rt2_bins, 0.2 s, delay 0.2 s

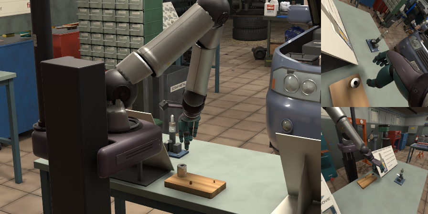R 495 88 971, 1 0 -100, 70 71 1, 60, tips 15 9 125, 21 84 126, 4 84 125, -13 85 122, -28 87 110. Base. Camera -969 -989 1619, 75 61 -27, 63 -78 -2

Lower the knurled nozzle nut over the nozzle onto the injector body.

0 125 127 117 128 128 128 96 128 128 128 128 128 128 128 128 128 128 128 128 128 128 128 128 128 128
